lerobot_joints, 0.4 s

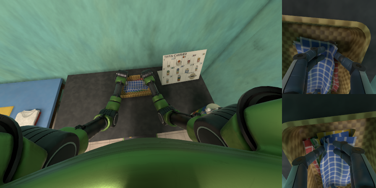R joints -14 15 80 -11 -56 -162, 617 -101 39, 0 0 -100, -100 0 0, 20, tips 0 -19 145, 12 18 147, -12 18 147. L joints -15 19 75 -12 -55 -161, 636 90 39, 0 0 -100, 100 0 0, 20, tips 0 19 146, 12 -18 146, -12 -18 147. Torso joints 683. Base. Camera 96 -7 867, 43 -5 -90, -11 -99 0
{"right_j1.pos": -14.5, "right_j2.pos": 15.1, "right_j3.pos": 79.7, "right_j4.pos": -11.2, "right_j5.pos": -55.9, "right_j6.pos": -162.4, "right_grip.pos": 16, "right_thumb_x.pos": 0.0, "right_thumb_y.pos": -19.5, "right_thumb_z.pos": 145.3, "right_index_x.pos": 11.5, "right_index_y.pos": 17.8, "right_index_z.pos": 146.6, "right_middle_x.pos": -11.5, "right_middle_y.pos": 18.2, "right_middle_z.pos": 146.8, "left_j1.pos": -15.2, "left_j2.pos": 18.6, "left_j3.pos": 74.6, "left_j4.pos": -11.9, "left_j5.pos": -54.6, "left_j6.pos": -161.4, "left_grip.pos": 16, "left_thumb_x.pos": 0.0, "left_thumb_y.pos": 19.3, "left_thumb_z.pos": 145.6, "left_index_x.pos": 11.5, "left_index_y.pos": -17.7, "left_index_z.pos": 146.4, "left_middle_x.pos": -11.5, "left_middle_y.pos": -17.8, "left_middle_z.pos": 146.5, "t1.pos": 683.0, "forward.pos": 0.0, "left.pos": 0.0, "turn_left.pos": 0.0}

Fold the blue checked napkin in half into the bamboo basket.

{"right_j1.pos": -14.7, "right_j2.pos": 14.1, "right_j3.pos": 80.5, "right_j4.pos": -12.9, "right_j5.pos": -52.3, "right_j6.pos": -161.2, "right_grip.pos": 16, "right_thumb_x.pos": 0.0, "right_thumb_y.pos": -19.1, "right_thumb_z.pos": 145.1, "right_index_x.pos": 11.5, "right_index_y.pos": 18.4, "right_index_z.pos": 146.1, "right_middle_x.pos": -11.5, "right_middle_y.pos": 18.1, "right_middle_z.pos": 146.3, "left_j1.pos": -15.6, "left_j2.pos": 17.0, "left_j3.pos": 76.3, "left_j4.pos": -13.8, "left_j5.pos": -51.3, "left_j6.pos": -160.0, "left_grip.pos": 16, "left_thumb_x.pos": 0.0, "left_thumb_y.pos": 19.0, "left_thumb_z.pos": 145.6, "left_index_x.pos": 11.5, "left_index_y.pos": -17.9, "left_index_z.pos": 146.4, "left_middle_x.pos": -11.5, "left_middle_y.pos": -17.8, "left_middle_z.pos": 146.7, "t1.pos": 683.0, "forward.pos": -0.1, "left.pos": 0.1, "turn_left.pos": 0.0}
